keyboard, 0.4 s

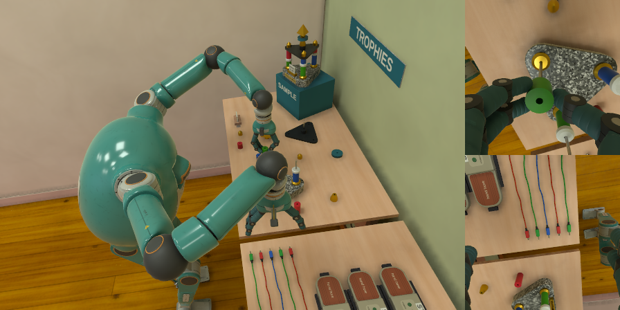R 31 748 528, 0 100 1, -100 0 1, 126, tips 0 -75 146, 12 74 147, -12 74 147. L 36 862 986, 0 100 0, 95 0 -32, 17, tips 0 17 145, 12 -18 147, -12 -18 146. Base. Camera 1056, -8 66 74, 99 11 0

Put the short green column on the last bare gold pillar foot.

L> f7 x15
